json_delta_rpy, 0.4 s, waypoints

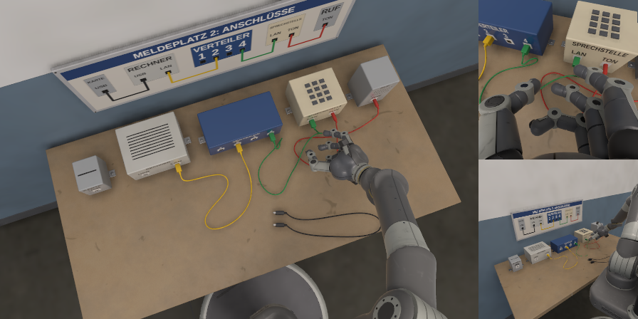R 454 -479 928, 72 0 -69, -2 -100 -3, 17, tips 0 -43 176, 30 34 181, 0 -2 169, -30 -25 119. Base. Camera 346 -74 2025, 20 -14 -97, -56 -83 1

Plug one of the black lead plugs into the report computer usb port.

{"arm": {"position": {"x": -45.0, "y": 59.6, "z": 16.9}, "rotation": {"roll": 5.3, "pitch": 5.5, "yaw": 25.2}, "thumb": {"thumb_x": 0.0, "thumb_y": -0.3, "thumb_z": 0.0}, "index": {"index_x": 0.0, "index_y": -5.0, "index_z": -2.0}, "middle": {"middle_x": 0.0, "middle_y": 0.4, "middle_z": 0.4}, "ring": {"ring_x": 0.0, "ring_y": 0.3, "ring_z": 0.6}}, "base": {"forward": 0.1, "left": 0.0, "turn_left": 0.0}}
